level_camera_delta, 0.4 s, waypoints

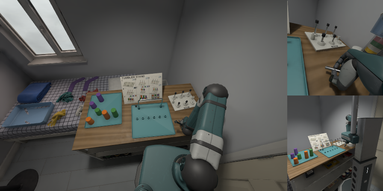R 353 925 398, -16 95 27, 73 -7 68, 0, tips 17 36 106, 19 56 108, 7 43 68. Base. Camera 959, 0 79 61, 100 0 0

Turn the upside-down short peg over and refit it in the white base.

R501499501487473481501t500502499i500498499m500501500 B500500500
